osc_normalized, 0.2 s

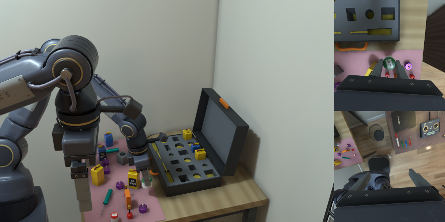R 365 -254 1255, 0 0 -100, 0 -100 0, 110. L 492 210 875, 17 1 -99, 6 -100 0, 35. Base. Camera 444 -771 1669, 10 87 -47, 99 -12 0

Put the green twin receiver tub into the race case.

[0.000, 0.002, 0.000, 0.000, 0.000, 0.000, -1.00, 0.158, 0.247, 0.069, -0.001, 0.001, 0.036, 0.52, 0.000, 0.000, 0.000]
